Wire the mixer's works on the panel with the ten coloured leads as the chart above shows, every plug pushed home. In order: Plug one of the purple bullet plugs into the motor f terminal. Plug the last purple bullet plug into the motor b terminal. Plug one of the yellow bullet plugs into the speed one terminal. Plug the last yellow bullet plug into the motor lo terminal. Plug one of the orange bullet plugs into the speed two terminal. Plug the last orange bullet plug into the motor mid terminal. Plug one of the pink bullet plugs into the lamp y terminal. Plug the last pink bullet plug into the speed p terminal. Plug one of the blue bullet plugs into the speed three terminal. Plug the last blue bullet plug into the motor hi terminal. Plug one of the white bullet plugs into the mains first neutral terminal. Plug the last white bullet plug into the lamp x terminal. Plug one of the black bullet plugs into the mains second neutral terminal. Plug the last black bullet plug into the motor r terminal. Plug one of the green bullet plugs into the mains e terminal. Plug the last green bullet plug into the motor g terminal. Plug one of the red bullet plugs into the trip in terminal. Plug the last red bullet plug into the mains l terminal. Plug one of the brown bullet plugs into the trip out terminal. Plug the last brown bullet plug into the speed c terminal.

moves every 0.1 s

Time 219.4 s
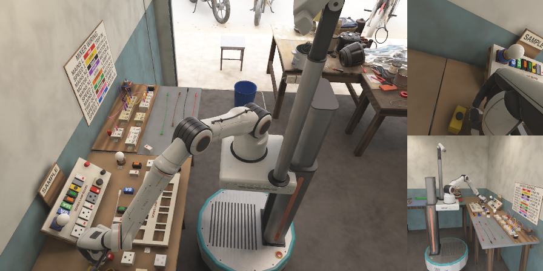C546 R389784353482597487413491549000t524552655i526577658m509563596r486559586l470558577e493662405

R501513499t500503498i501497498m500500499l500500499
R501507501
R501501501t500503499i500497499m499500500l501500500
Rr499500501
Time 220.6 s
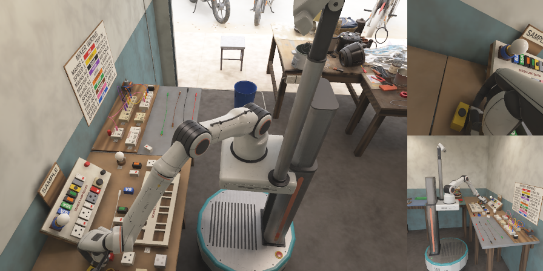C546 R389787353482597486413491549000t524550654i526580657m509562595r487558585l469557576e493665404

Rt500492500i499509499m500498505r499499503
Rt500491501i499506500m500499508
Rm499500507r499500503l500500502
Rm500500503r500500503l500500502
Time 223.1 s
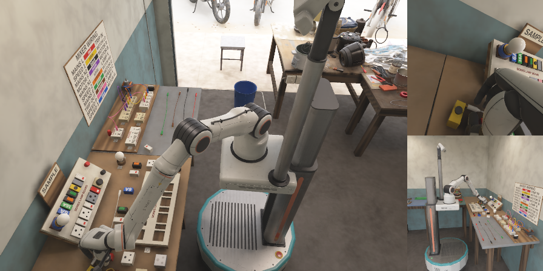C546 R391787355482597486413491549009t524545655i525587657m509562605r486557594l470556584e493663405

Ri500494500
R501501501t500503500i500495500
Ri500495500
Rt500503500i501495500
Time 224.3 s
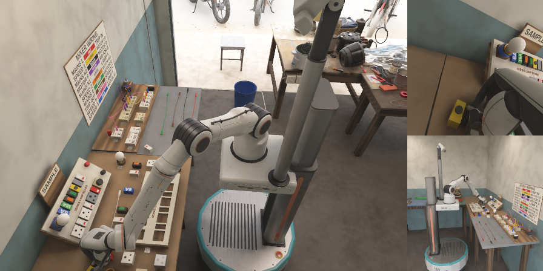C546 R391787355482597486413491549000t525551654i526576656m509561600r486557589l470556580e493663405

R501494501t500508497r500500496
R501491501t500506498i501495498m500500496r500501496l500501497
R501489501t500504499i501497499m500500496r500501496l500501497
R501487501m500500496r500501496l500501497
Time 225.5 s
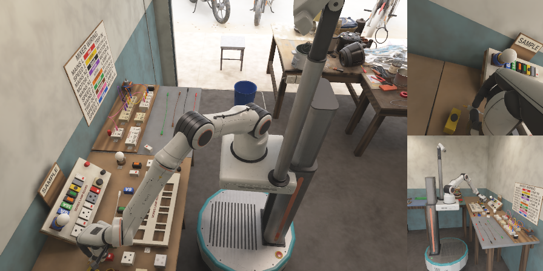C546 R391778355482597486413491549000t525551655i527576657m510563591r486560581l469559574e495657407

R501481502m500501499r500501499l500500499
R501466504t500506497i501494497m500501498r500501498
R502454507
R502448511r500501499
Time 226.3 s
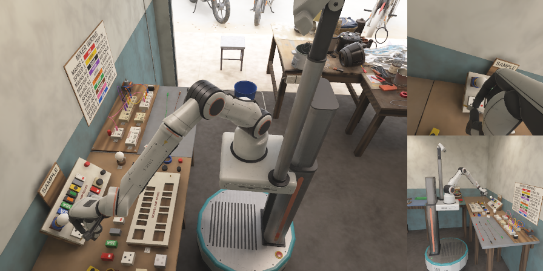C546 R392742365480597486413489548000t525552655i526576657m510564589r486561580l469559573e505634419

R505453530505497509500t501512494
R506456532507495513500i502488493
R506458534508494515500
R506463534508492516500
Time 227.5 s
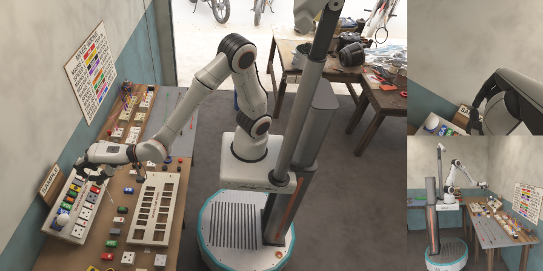C546 R395706398435575489424435504000t525552655i526576657m510564589r486561580l469560572e528612447

R502495515501486505500
R501495513500486504500
R501496512501487503500
R501496511501486501500
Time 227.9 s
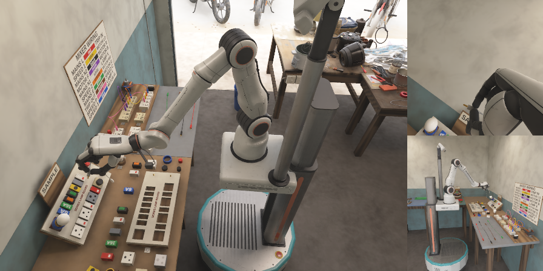C546 R395705403434572478429431489000t525552655i526576657m510564589r486561580l469560572e529611452

R500495509501486500500
R500496508502485500500
R501496507503485499500
R502497506504485498500
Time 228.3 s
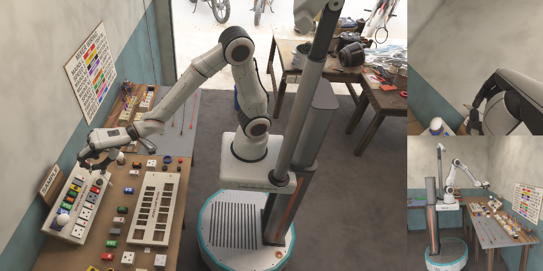C546 R395703406440573466434432469000t525552655i526576657m510564589r486561580l469560572e528611456

R502497505506485498500
R503497505507485497500
R505497505509485496500
R507497504511485496500
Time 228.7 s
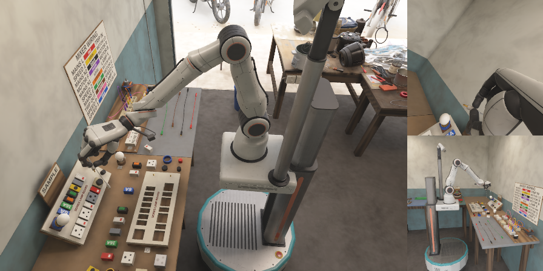C546 R397703408452579463441439447000t525552655i526576657m510564589r486561580l469560572e527611459

R509497503512485496500
R513497504514486495500
R517498504516486495500
R522497505518487496500
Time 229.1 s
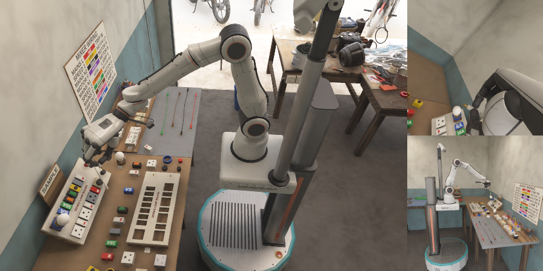C546 R402703410463588470449454427000t525552655i526576657m510564589r486561580l469560572e528611460

R528497508520489496500
R533497514520491496500
R538498522521493496500
R539499532519497496500
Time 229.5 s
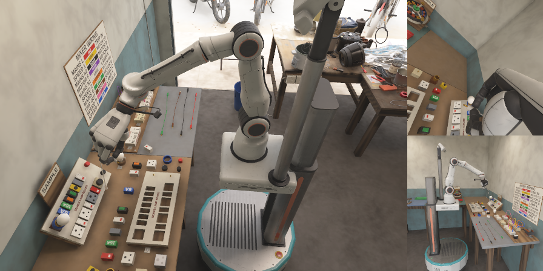C546 R414703416471595492459480411000t525552655i526576657m510564589r486561580l469560572e538608460

R536498540515501497500
R531499546511502498500
R525500549
R520500551
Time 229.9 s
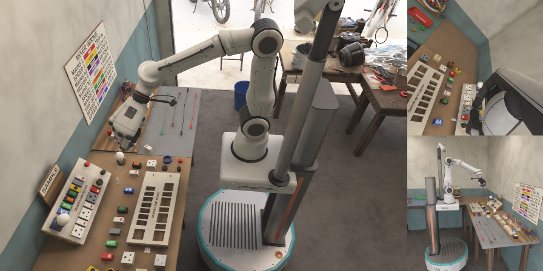C546 R430702437474596511458499409000t525552655i526576657m510564589r486561580l469560572e553607461

R516500553
R514501554
R512500555
R509500552
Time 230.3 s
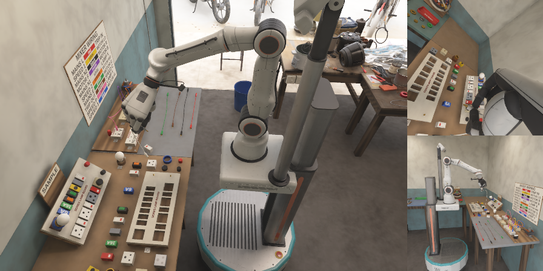C546 R435703458474596511458499409000t525552655i526576657m510564589r486561580l469560572e556607461

R507500549
R505500541
R504501531
R502500520
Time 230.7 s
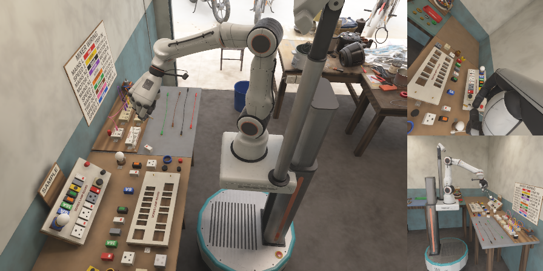C546 R439703479475596511458500409000t525552655i526576657m510564589r486561580l469560572e552607462

R501500508
Rt501510495i502490495
Rt500507497i501494497m500500499r499501499
R500499500t500506497
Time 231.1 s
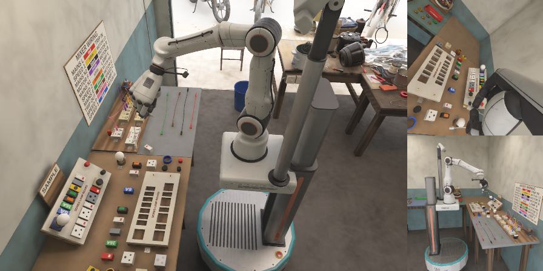C546 R439703481475596512458500409000t525552655i526576657m510564589r486561580l469560572e551607462

Ri501495497
R504500503t500507496i501493496
R511503510
R521507519
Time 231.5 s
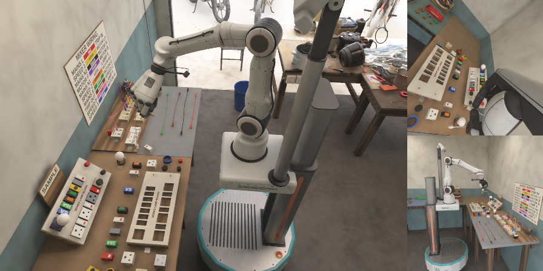C546 R440703482475596512458501409000t525552655i526576657m510564588r485562579l469560572e552607462

R533511529
R540513536t501508496
R544515541501499501500
R537521539503496505500t501510495i502491495m500500501
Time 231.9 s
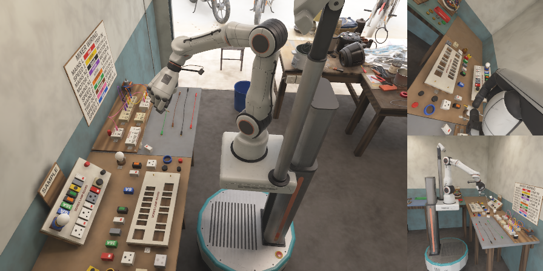C546 R457709498473596512459500409000t525552655i526576657m510564588r485562579l469560572e554607461

R519530532506491511500t501511494i502489494
R497537523507489516500t501513494i502488494
R475541513507489517500t501514493i503487492
R462543506506490515500t501516492i503485491
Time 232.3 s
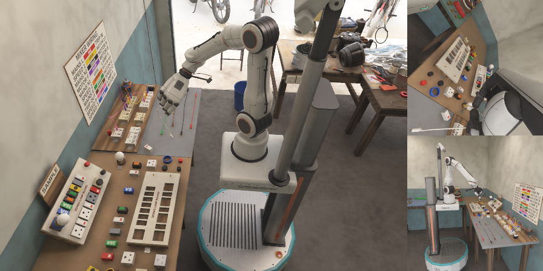C546 R458721508454588513472499404000t525552655i526576657m510564589r485562579l469560572e546607470

R456543503505492513500
R455542503504493513500
R454541503503493512500t502515492
R454539504502494511500
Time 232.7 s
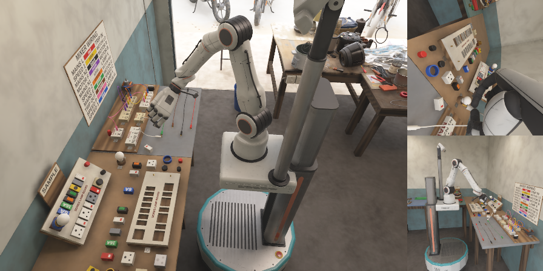C546 R438740510436576511484501401000t523552655i530576657m510564589r485562579l469560572e527615487

R452538503502495510500
R450536503501497508500
R447533503501498506500
R448529503501499504500
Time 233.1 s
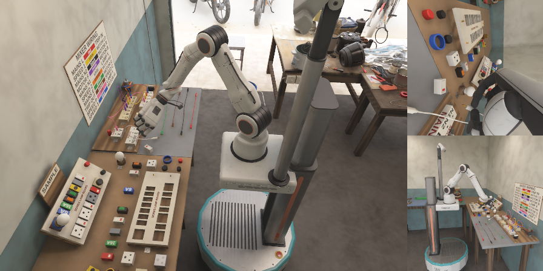C546 R413757512427568507491501400000t523552655i530576658m510564589r485562579l469560572e508630499

R452526503t504516492
R463522502
R477519500
R490514499
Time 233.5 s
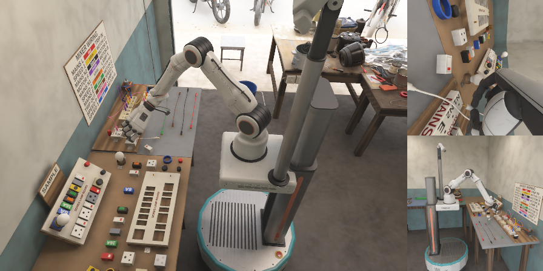C546 R396768514426567507492501400000t524552655i530576658m510564589r485562579l469560572e497642503

R497507499
Rt505515492i499486491
hold
Rt505516492i499485491
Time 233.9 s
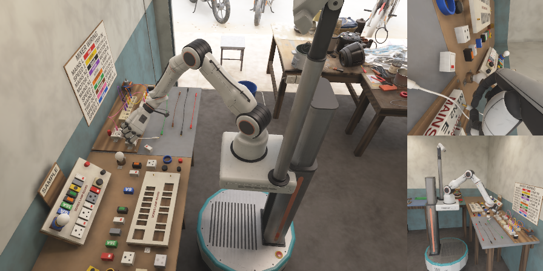C546 R396770514425566507491501400000t526552655i530576658m510564589r485562579l469560572e495644503

hold
hold
R500499499
R500499498
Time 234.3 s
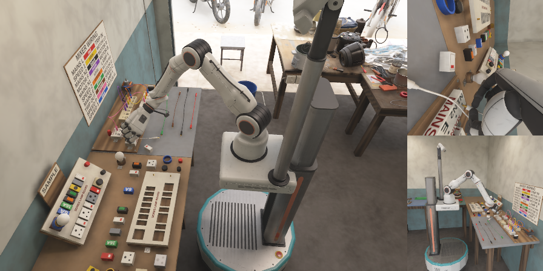C546 R395770513425566507491501400000t527552655i528576658m510564589r485562579l469560572e495644503

hold
hold
hold
R499501498
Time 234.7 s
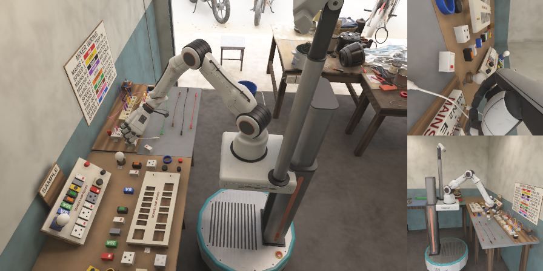C546 R395770513425566507491501400000t527553655i528576658m510564589r485562579l469560572e495644503

R497502497
R496502497
R496502498
R497502498
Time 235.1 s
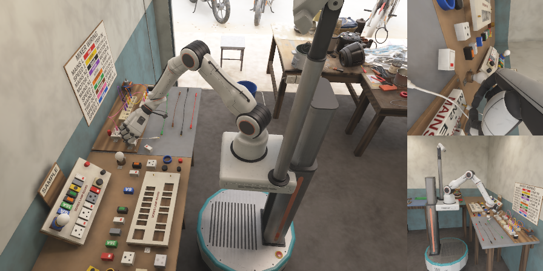C546 R393771512425566507491501400000t527552655i528576658m510564589r485562579l469560572e494645503

R499503498
R501503499
R504502501
R505502501
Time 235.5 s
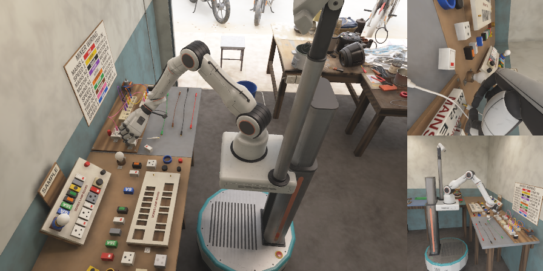C546 R393771512425566507491502400000t527552655i528576658m510564589r485562579l469560572e494645503

R506502501
R506501500500500502500
R506500499499500503500
R507500499499500505500
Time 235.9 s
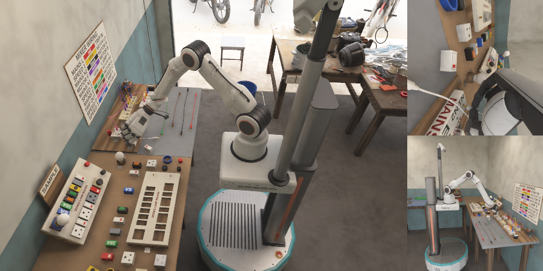C546 R394771512424564507491501400000t527552655i528576658m510564589r485562579l469560572e494645503

R507501499499500506500
R507501499498500507500
R507501499498500506500
R506501499498500505500
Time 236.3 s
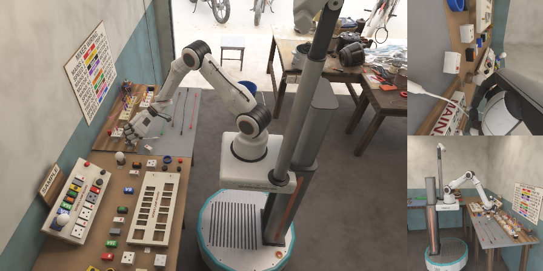C546 R396771512418557506491498400000t527552655i528576658m510564589r485562579l469560572e495646506

R506501499498500503500
hold
hold
hold
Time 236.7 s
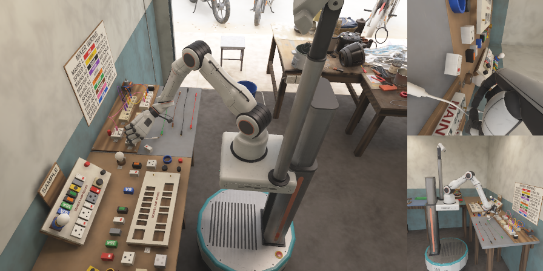C546 R397771512417555505492496400000t526552655i528576658m510564589r485562579l469560572e495647507

hold
hold
hold
Rt503519490i502482488r500499500l500499501
R502502499t504528483i504474480r500499501
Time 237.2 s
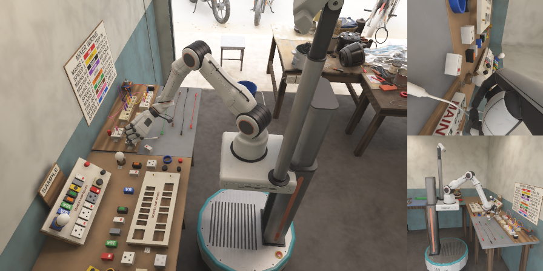C546 R397771512417555505492496400000t526552655i528576658m510564589r485561579l469560572e495647507

R502504499t505530481i505472478
R502506499t507532480i507470478r500501500l501500500
R502508500
R503509500
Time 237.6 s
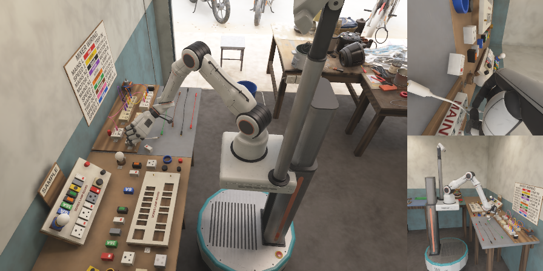C546 R397772512416555505492497400000t525553655i526576658m510564589r486561580l469559572e495648507

R504511500
R504513500
R504513500t505530482i507469477r500500499
R504510500
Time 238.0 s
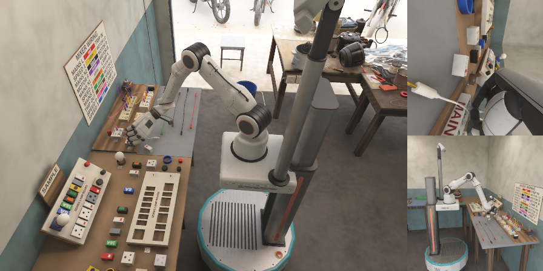C546 R398775513416555505492496400000t523553655i526577659m510564589r486561580l469559572e494650508

R503509500
hold
R502508500
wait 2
R502508501
R502509502
R503509502
R504510501
